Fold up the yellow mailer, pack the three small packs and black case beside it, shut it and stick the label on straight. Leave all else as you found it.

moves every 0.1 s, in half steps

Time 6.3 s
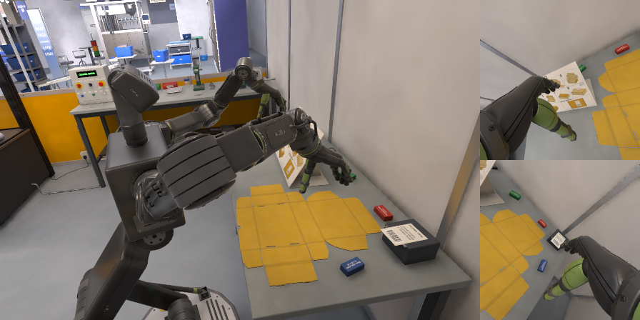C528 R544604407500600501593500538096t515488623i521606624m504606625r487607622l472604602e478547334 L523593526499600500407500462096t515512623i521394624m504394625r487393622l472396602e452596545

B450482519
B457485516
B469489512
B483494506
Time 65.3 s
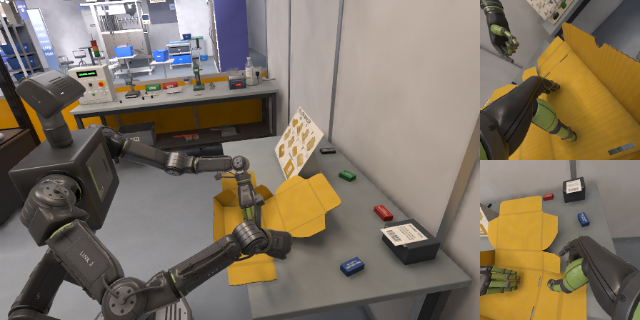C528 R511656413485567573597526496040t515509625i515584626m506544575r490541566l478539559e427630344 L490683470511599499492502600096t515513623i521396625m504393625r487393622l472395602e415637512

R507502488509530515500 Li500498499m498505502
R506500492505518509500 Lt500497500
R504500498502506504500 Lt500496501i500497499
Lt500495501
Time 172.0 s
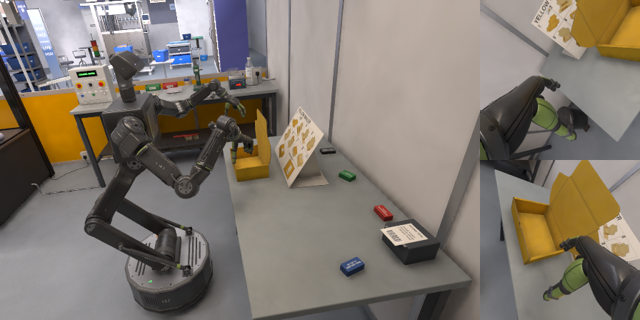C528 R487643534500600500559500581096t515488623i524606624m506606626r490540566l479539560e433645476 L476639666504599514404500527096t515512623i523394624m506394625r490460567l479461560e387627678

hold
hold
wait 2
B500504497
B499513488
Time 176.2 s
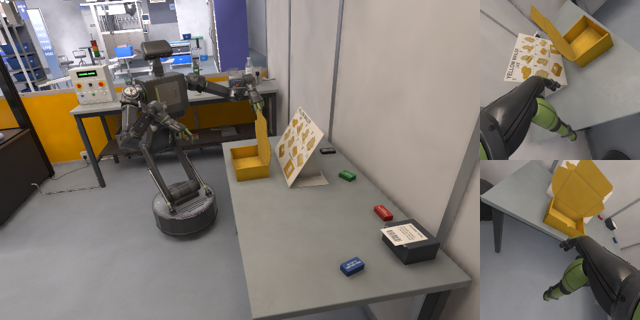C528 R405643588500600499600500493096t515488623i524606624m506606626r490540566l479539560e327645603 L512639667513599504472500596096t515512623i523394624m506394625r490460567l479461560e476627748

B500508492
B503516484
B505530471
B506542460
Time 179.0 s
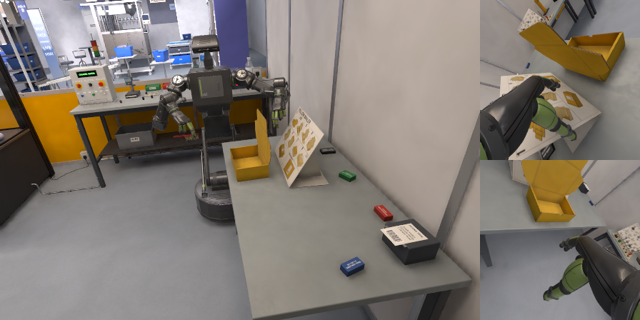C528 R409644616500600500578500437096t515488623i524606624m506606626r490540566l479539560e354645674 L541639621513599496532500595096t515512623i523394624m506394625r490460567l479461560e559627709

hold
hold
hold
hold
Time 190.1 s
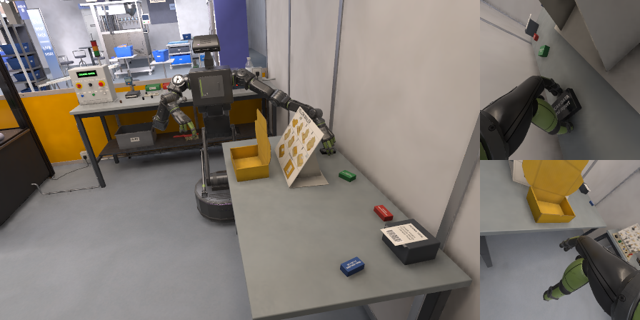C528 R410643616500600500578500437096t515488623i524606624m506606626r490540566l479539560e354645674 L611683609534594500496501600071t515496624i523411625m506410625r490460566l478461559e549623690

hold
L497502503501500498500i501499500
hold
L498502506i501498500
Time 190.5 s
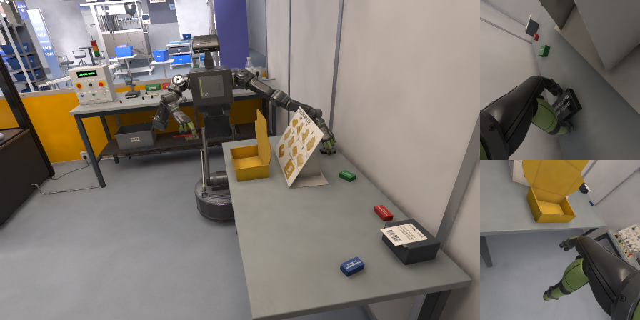C528 R410644616500600500578500437096t515488623i524606624m506606626r490540566l479539560e354645674 L611683609534594500496501600071t515496624i523411625m506410625r490460566l478461559e549623690

hold
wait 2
Lt500493500i501505500m500506500
Lt500487500i500512500m500512500
Lt500487500m500512500
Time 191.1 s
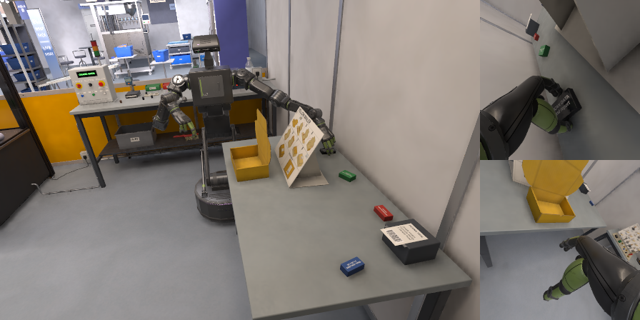C528 R410644616500600500578500437096t515488623i524606624m506606626r490540566l479539560e354645674 L611683609534594500496501600062t515491624i524412625m506415625r490460566l478461559e549624690

Lt500488500i500512500m500512500
Lt500490500i501512500m500511500
Lt500503500i501512500m500499500
Lt500495500i500501500m500504499r500500499
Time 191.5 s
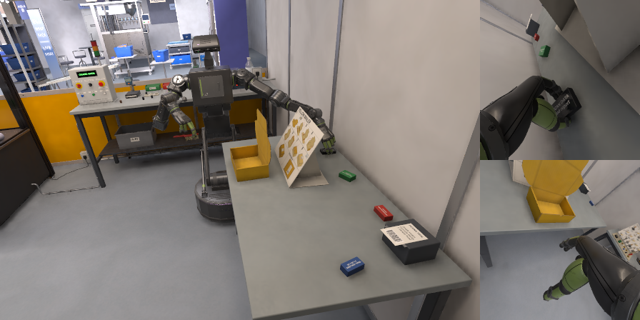C528 R410643616500600500578500437096t515488623i524606624m506606626r490540566l479539560e354645674 L611682609534594500496501600047t515485625i524423626m506423626r490460566l478461559e549624690

Lt501479496i499506499m500510497r500500497l500499498
Lt503463490i499512497m500517495l501500497
L498504506t503462488i499516497m500518494r500500497l501499497
L498500506t503461487i499519496m499522493r500500497l501499498
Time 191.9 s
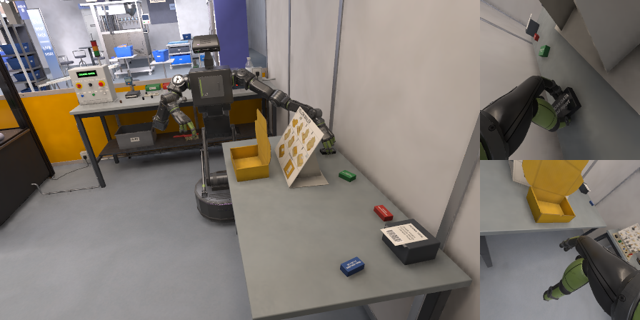C528 R410644616500600500578500437096t515488623i524606624m506606626r490540566l479539560e354645674 L611682609534594500496501600044t516482624i523423625m507423625r490460563l479461557e549624690

L498474506t503462487r500500497l501499498
L499446504r500500497l500500498
L499426504i498519496r500500497l500500498
L496428505
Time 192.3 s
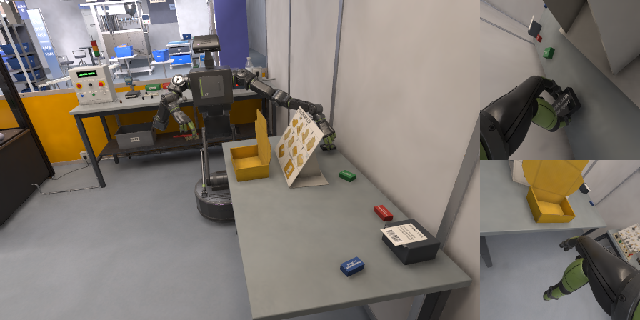C528 R410644616500600500578500437096t515488623i524606624m506606626r490540566l479539560e354645674 L611676609534594501496500600044t516482624i524423625m506423625r490460560l479460554e551624693

L496454505t502469491i499515497m500518495r500499497l500499498
L496482502t501473493i499514498m500517496l500499498
hold
L499496502r500499499l500499499
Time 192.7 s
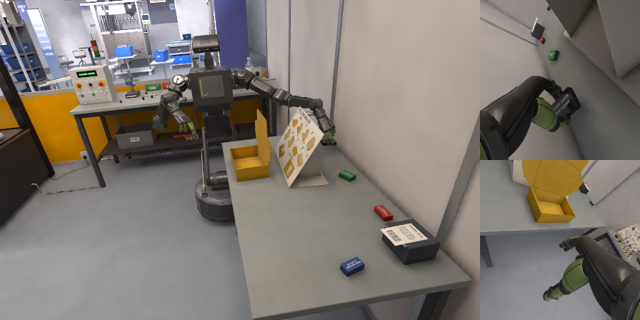C528 R410644616500600500578500437096t515488623i524606624m506606626r490540566l479539560e354645674 L611668610534594501496500600044t516482625i524423625m506423626r490459557l478459552e552623694

hold
hold
Li499513498r499499499
hold
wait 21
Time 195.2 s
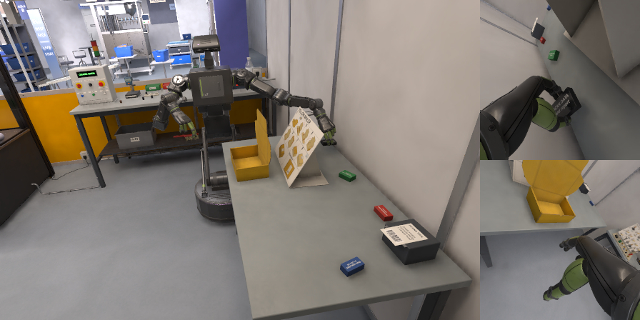C528 R410643616500600500578500437096t515488623i524606624m506606626r490540566l479539560e354645674 L611668610534594501496500600044t516482625i524423626m506423626r490458556l478458551e552623694

R474466494503510497500 L507494545500502503500
R449434487504520495500e464454481 L512492587499504504500
R437418485504524495500e444432480 L503488608499506507500t502470491i499514497m499517494r500499500
R436420487505522494500e446430484 L481484603501508508500t502466490i498516497m499519494
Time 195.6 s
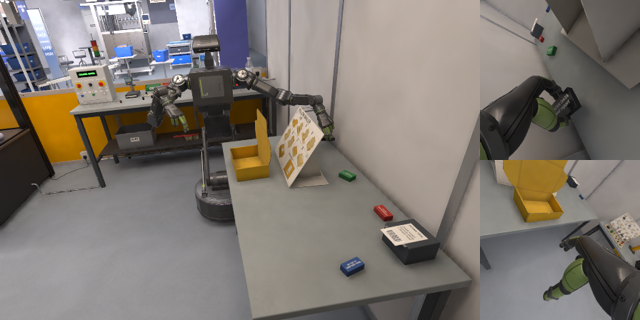C528 R400630614503600502569500427096t515488623i524606624m506606626r490540566l479539560e347636671 L612667626531595500499500600044t516482624i524423625m506424626r490457556l478458551e559628710

R436420484505524494500e448426488 L454480589501508511500t503463488i498518496m499521493
R436422484505524494500e458434492 L430482574500510513500t503461487i498518496m500521493
R437422482505524494500e464434494 L416480563501510514500
R439424484505524494500e467434496 L411480556503510513500
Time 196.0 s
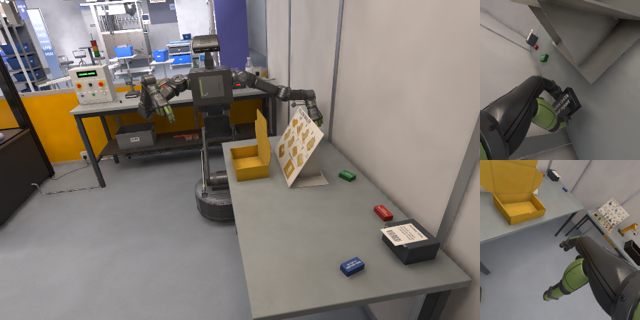C528 R389616610508600505557500418096t515488623i524606624m506606626r490540566l479539560e338622669 L600664640524597498505500600044t516482624i523423625m506424626r490457556l478458551e564629733

R437422485502522494500e465430502 L409480552503512513500
R442426486502522494500e476440501 L406482550503512515500
R462454493501514496500 L405480544503510515500e486524540
L402482539503510513500
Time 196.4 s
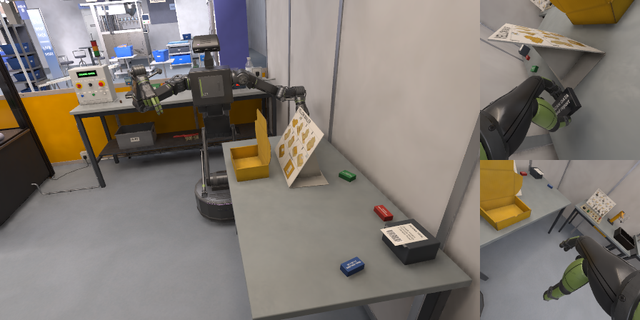C528 R378602608513599506544500410096t515488623i524606624m506606626r490540566l479539560e333610669 L578660650515599498514500599044t516482625i523423625m507424626r490457556l478458551e562632745

R497498500 L400482532503510513500
R499498502500500500500 L399480526503510513500
L400482522503510513500
L398482521503510513500
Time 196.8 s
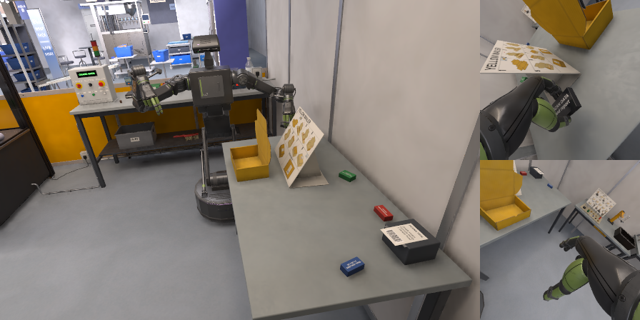C528 R378602607513599506544500410096t515488623i524606624m506606626r490540566l479539560e333610669 L559657655507600498520500598044t516482625i523423625m507424626r490457556l478458551e560636749

L397482519503510513500
L405484518504510511500
L442488512502506507500
hold
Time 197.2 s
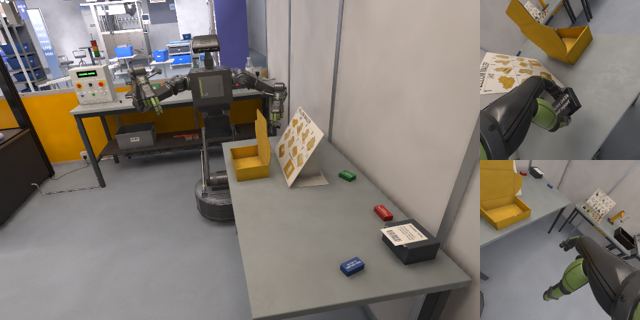C528 R378602607513599506544500410096t515488623i524606624m506606626r490540566l479539560e333610669 L540654658501600500526500597044t516482625i523423625m507424626r490457556l478458551e559637748

L499498502t502464489i499517497m499520494r500500499
Lt501472493i500513498m499516495l500500499
hold
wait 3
L502498501
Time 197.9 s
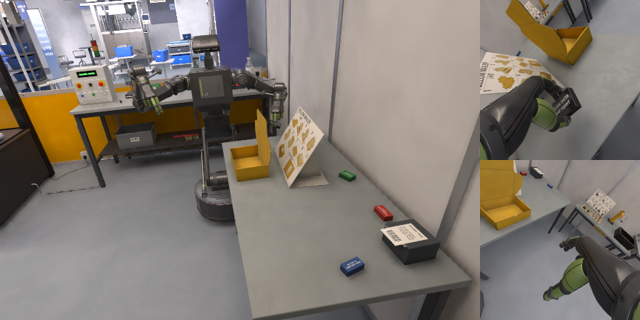C528 R378602607513599506544500410096t515488623i524606624m506606626r490540566l479539560e333610669 L540654658500600500526500597044t516483625i524423625m506424626r490457555l478458550e559637748

hold
hold
Lt501469492m500517495
Lt502466490i498515497m500518494
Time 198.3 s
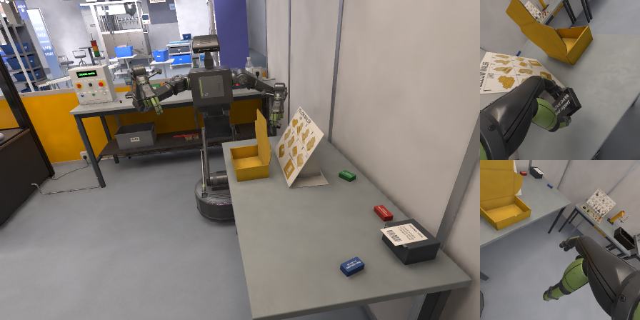C528 R378602607513599506544500410096t515488623i524606624m506606626r490540566l479539560e333610669 L540654658500600500526500597044t515483625i524423625m506424626r490457555l478458550e559637748

Lt502462487i498517496m499520493 B501496505
Lt502470492i499513498m499516495 B503485517
L496496502m499517495 B506470533
Lt502466490i499515497m500519494 B509458547
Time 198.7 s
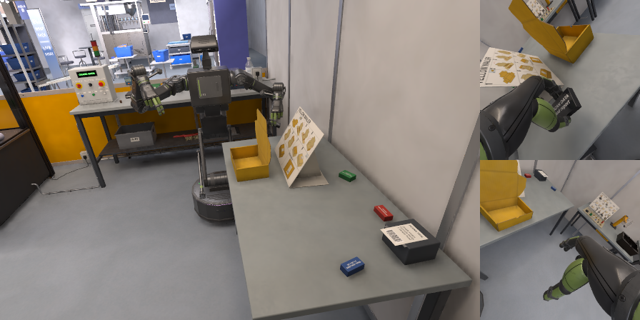C528 R380602602512599507550500414096t515488623i524606624m506606626r490540566l479539560e330610662 L539654663499600500519500598044t515483625i524423625m506424626r490457555l478458550e553637752

Lt502468491i499514498m500517495 B512449556
Lt502471492i499512497m500516495 B513445560
B512446560
B511452554
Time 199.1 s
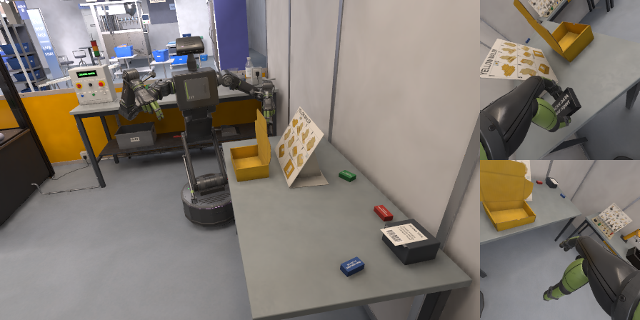C528 R381603587511599509563500422096t515488623i524606624m506606626r490540566l479539560e324610637 L528653673500600500504500600044t515483625i524424625m507424626r490457555l478458550e528637765

B509461544
Lt502468491i498514498m499518495 B506473530
Lt503462487i498517497m499520493 B502487514
Lt504461487i498518497m499521493 B500491510
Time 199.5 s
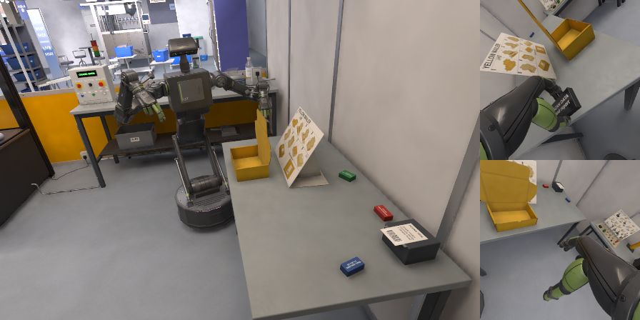C528 R385603578510599510570500429096t515488623i524606624m506606626r490540566l479539560e323610623 L523654678500600500494500600044t515482624i523423625m507424626r490457555l478458550e513637770

Lt503463488i499517497m499520493 B498483520
Lt502471492i499513498m499516495 B496468536
Lt502472492 B495455548
B495446557
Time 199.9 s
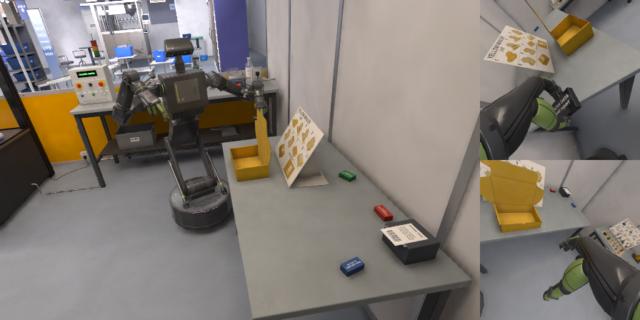C528 R388602574509599511578500437096t515488623i524606624m506606626r490540566l479539560e321610613 L514654689500600500483500598044t515483624i523423625m506424626r490457555l478458550e497637776

B495443561
B495445559
Lt502469492m500517495 B496451553
Lt502466490i499515497m500518494 B497462543
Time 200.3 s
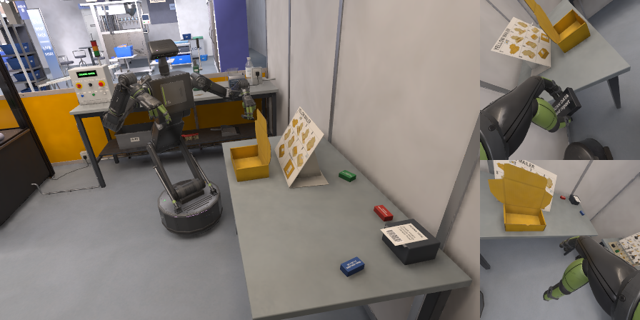C528 R392602566507599512587500451096t515488623i524606624m506606626r490540566l479539560e320610593 L496654700500600500466500594044t516483624i523423625m506424626r490457555l478458550e464637785

Lt503462487i499517496m500520493 B498475529
Lt502469491i499514497m499517494 B499488514
Lt502471492i499512498m499516495 B504494508
B513491516
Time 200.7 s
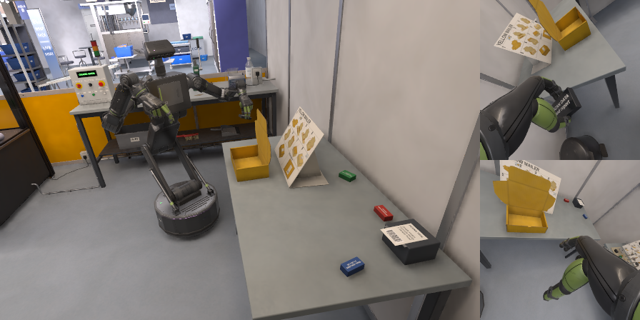C528 R396602564506599512590500456096t515488623i524606624m506606626r490540566l479539560e322610586 L494654703500600500462500592044t516483624i524424625m506424625r490457555l478458550e454637786

Lt502469492i499513498 B524484531
Lt503466490i498515497m500518494 B533476544
Lt503462488i498517497m499520494 B541470553
Lt503463488 B548466561
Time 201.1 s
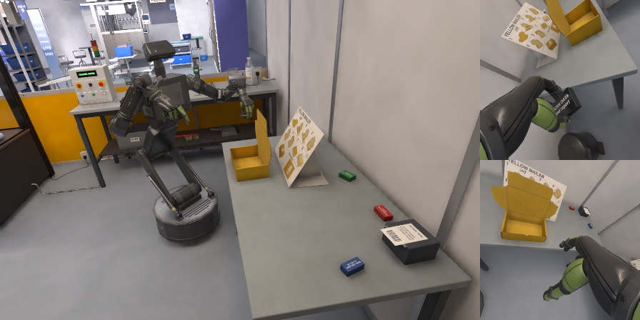C528 R418602551505599513595500468096t515488623i524606624m506606626r490540566l479539560e339610566 L495654703500600500449500586044t516483624i523424625m506424626r490457555l478458550e447637781

Lt503462488 B552464567
Lt502469491i499514497m500517494 B553464569
Lt502472493i499512498m500515496 B552465567
B550467564
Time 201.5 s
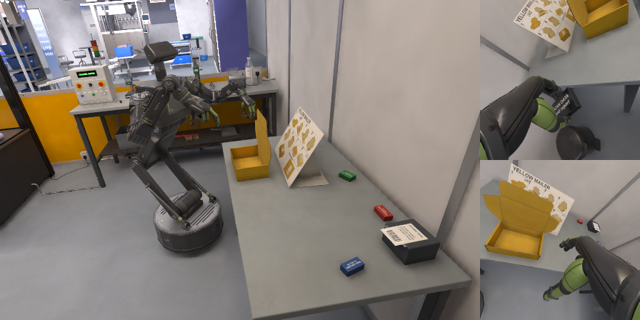C528 R454602539502599514599500488096t515488623i524606624m506606626r490540566l479539560e373610538 L499654703500600500433500574044t516483624i523424625m506424626r490457555l478458550e435637770

B544470558
B536474548
B528480536
Lt501469492i500513498m500516495 B518487524
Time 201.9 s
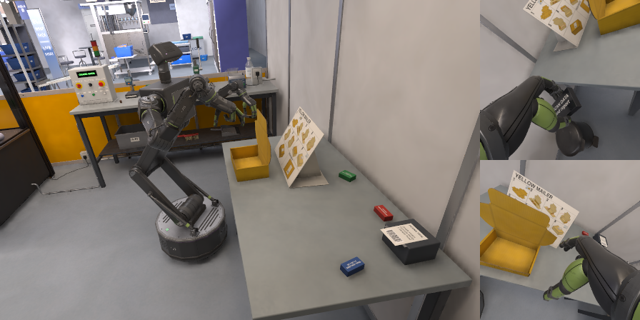C528 R476603535500599514600500501096t515488623i524606624m506606626r490540566l479539560e401610522 L501654704500600500424500565044t516483624i523423625m506424626r490457555l478458550e427637760

Lt502466490i499515497m500518494 B508494511
Lt502462488i499517496m500520493 B504493508
Lt502463488 B506485516
Lt501471492i499512498m499516495 B512474531
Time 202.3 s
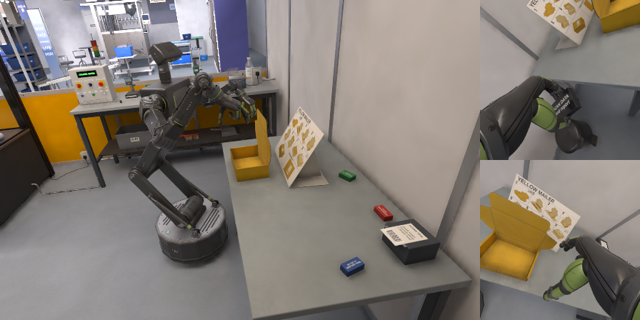C528 R483601537500599513600500506096t515488623i524606624m506606626r490540566l479539560e407610518 L499654706500600499421500561044t515483624i523424625m507424626r490457555l478458550e424637757

B518463543
B523454552
Lt502467491i499514498m500517495 B527448560
Lt503464489i499516497m500519494 B529445565
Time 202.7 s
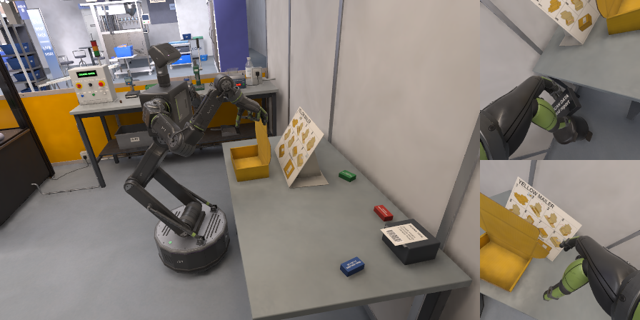C528 R503602530497599514598500522096t515488623i524606624m506606626r490540566l479539560e429610503 L492654700500600500412500548044t515483624i523424626m506424626r490457555l478458550e411637742

Lt503461487i499518496m500521493 B530443568
Lt503467490i499514497m499518494 B529444567
Lt502471493i499512498m499516496 B528447563
B525452557
